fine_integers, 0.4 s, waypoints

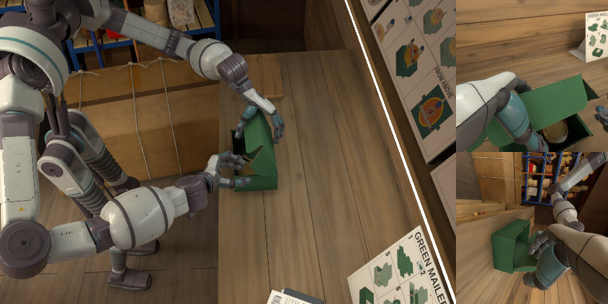R 608 -209 152, 82 34 -46, -37 93 4, 46, tips 21 25 153, 33 91 155, 9 91 154. L 654 -25 134, -12 -44 -89, -99 -3 15, 114, tips 22 13 151, 34 -120 155, 9 -123 155. Base. Camera 693 -1173 1278, -9 68 -73, 100 7 -5
60784,-20899,15214,-3617,20297,2723,4609,2136,2474,15350,3344,9145,15452,945,9101,15429,65405,-2513,13399,19757,-18400,3040,11434,2166,1319,15089,3381,-11986,15503,890,-12326,15466,0,0,0

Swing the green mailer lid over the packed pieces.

60795,-20899,15240,-3610,20366,2703,4599,2138,2502,15322,3363,9171,15469,943,9105,15424,64407,-2587,17399,19751,-18385,2994,9995,2079,199,15247,3385,-11749,15500,887,-11865,15464,-50,0,2
